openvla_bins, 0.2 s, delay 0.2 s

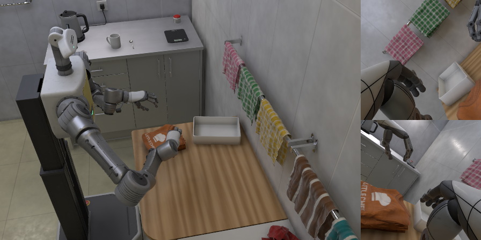R -35 123 1810, 10 42 90, 14 -90 41, 104, tips 9 -10 133, 24 112 135, 6 113 135, -11 114 132. L -164 -73 1975, 54 47 70, -83 45 34, 45, tips 14 -20 134, 25 -81 135, 6 -81 135, -12 -82 131. Base. Camera 1400, -3 -77 -63

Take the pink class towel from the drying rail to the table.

129 128 128 128 128 128 255 128 128 128 128 128 128 128 128 128 128 128 128 129 128 128 128 128 128 110 128 128 128 128 128 128 128 128 128 128 128 128 133 128 128
